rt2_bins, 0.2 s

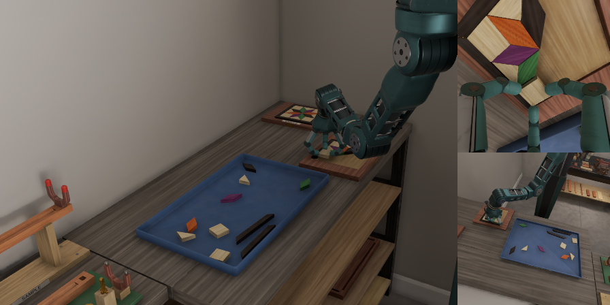R 453 -347 28, 1 1 -100, -40 92 1, 42, tips 0 -31 137, 25 14 136, -25 15 137. Base. Camera -191 1090 791, 53 -73 -43, -82 -57 -5

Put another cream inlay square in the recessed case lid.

0 129 128 125 128 128 128 207 128 128 128 128 128 128 128 128 128 128 128 128
